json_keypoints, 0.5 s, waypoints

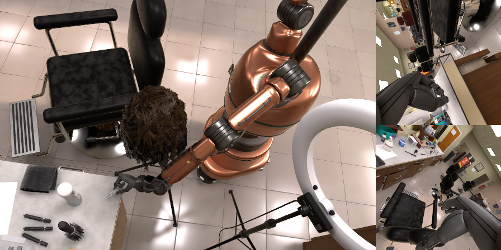R 509 39 1422, 0 0 -100, 100 0 0, 81, tips 13 -10 103, 18 89 104, 3 90 105, -11 90 102. L 552 628 852, 52 60 -61, -76 65 0, 1, tips 13 -30 104, 14 -50 105, 6 -38 53, -8 -36 47. Camera 355 889 2078, -1 -46 -89, -97 -22 13
{"right": {"points": [509.4, 38.8, 1541.5, 459.0, 38.7, 1421.6, 559.6, 38.7, 1421.5], "thumb": [12.5, -10.3, 103.3], "index": [17.8, 89.0, 104.3], "middle": [3.3, 89.6, 105.3], "ring": [-10.6, 89.9, 102.2]}, "left": {"points": [490.0, 555.6, 925.0, 543.8, 635.1, 852.2, 560.0, 621.3, 852.2], "thumb": [13.3, -30.2, 104.2], "index": [13.6, -49.9, 104.9], "middle": [5.6, -38.1, 52.5], "ring": [-8.3, -35.7, 46.7]}}

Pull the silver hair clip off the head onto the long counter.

{"right": {"points": [508.9, 39.0, 1540.8, 458.5, 38.9, 1420.9, 559.1, 39.0, 1420.8]}, "left": {"points": [491.6, 558.0, 921.0, 545.8, 637.1, 848.2, 561.0, 624.1, 848.2], "thumb": [14.7, -40.5, 101.0], "index": [15.0, -39.8, 101.3], "middle": [5.5, -38.2, 52.4], "ring": [-8.2, -34.8, 47.5]}}
